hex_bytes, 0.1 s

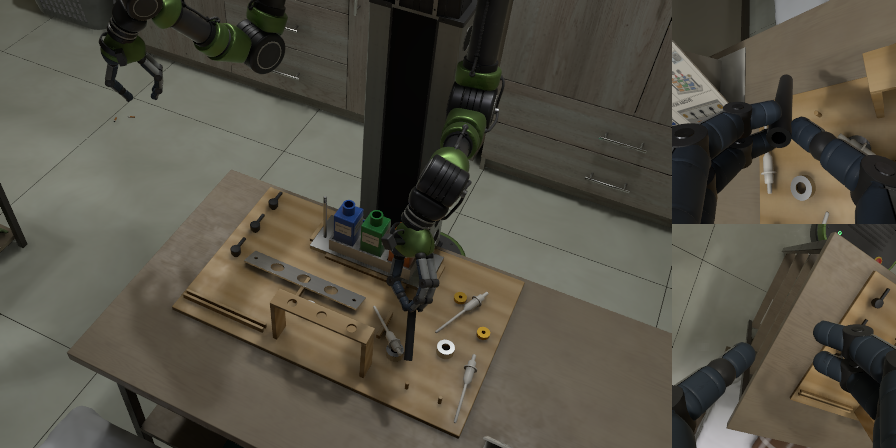R -411 976 1297, 14 99 2, 98 -14 12, 40, tips 0 -29 145, 12 28 147, -12 28 146. L 153 1097 825, 0 67 -75, -69 54 48, 6, tips 0 12 145, 12 -10 145, -12 -11 146. Base. Camera 1298, 1 73 68, 100 -1 0

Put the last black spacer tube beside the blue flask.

800800800800800800AFC80080080080080080080080080084386275C81F8BD989FFF800800800800800800800800800800800800
